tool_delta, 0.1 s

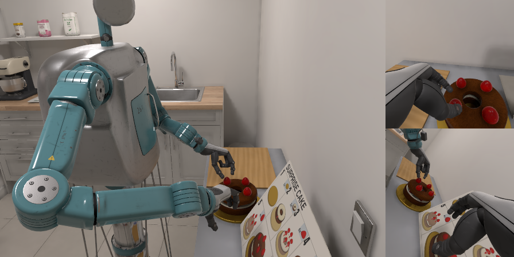R 64 529 683, 22 94 26, 61 -34 71, 68, tips 15 5 124, 21 89 125, 4 89 125. L 109 594 1020, 29 82 -49, -86 0 -51, 17, tips 15 -25 124, 15 -72 125, 6 -44 67. Base. Camera 716, -1 37 93, 100 4 0

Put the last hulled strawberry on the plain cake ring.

R500500500500500500501t500500500i500500500m500500500 L507476465500500500505t500504500i500500500m500500506
